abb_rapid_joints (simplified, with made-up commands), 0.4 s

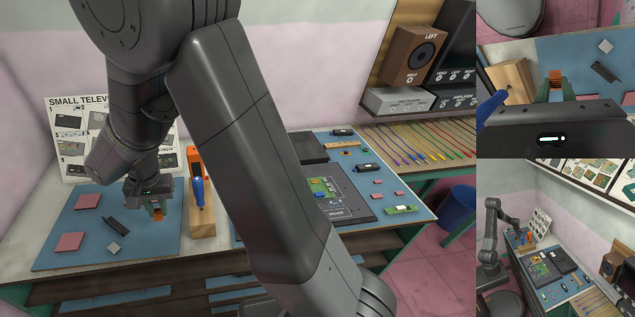R joints -49 41 94 0 45 -127, 415 305 101, 0 0 -100, 6 100 0, 23. Torso joints 474. Base. Camera -10 163 637, 74 -14 -66, -18 -98 0
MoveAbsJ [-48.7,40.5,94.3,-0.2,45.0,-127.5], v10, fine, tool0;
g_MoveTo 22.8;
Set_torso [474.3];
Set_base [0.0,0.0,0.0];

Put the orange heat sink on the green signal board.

MoveAbsJ [-46.3,30.0,91.8,0.2,58.3,-116.1], v300, fine, tool0;
g_MoveTo 0.0;
Set_base [-0.2,0.0,0.0];
